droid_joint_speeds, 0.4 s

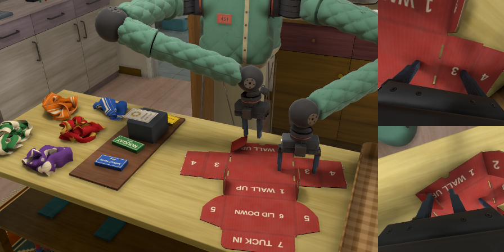R joints 97 17 -110 110 -94 66 -69, 635 125 59, 6 8 -99, 29 95 10, 39. L joints 84 52 -100 104 -97 77 -125, 757 280 15, 0 0 -100, -3 100 0, 100. Torso joints 598. Base. Camera 1838 185 825, -83 -20 -52, -21 98 -4

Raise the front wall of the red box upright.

[0.02, 0.03, -0.04, 0.24, -0.32, 0.07, 1.57, 0.64, 0.00, 0.00, 0.00, 0.00, 0.00, 0.00, 0.00, 0.09, -0.002, 0.000, 0.000, 0.000]
